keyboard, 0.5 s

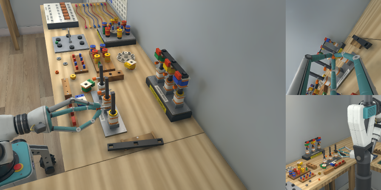R -108 525 530, 92 1 38, -1 100 0, 8, tips 0 -10 199, 9 5 199, -10 6 199. Base. Camera 630, 5 65 76, 100 -8 0

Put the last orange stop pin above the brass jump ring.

> d11 w4 x8
